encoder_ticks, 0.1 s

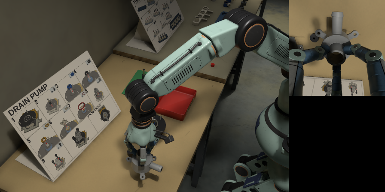R joints -59 45 68 -8 64 -6, 309 534 140, 1 -1 -100, 35 94 -1, 29, tips 0 -23 146, 18 11 146, -20 11 146. Torso joints 272. Base. Camera -73 1094 976, 42 -63 -65, -83 -56 1
1373,2556,2825,1953,2771,1975,29,0,-23,146,18,11,146,-20,11,146,272,0,0,2048

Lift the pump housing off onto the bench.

1358,2601,2798,1953,2751,1991,14,0,-6,138,-3,-2,133,2,-1,134,272,0,0,2048
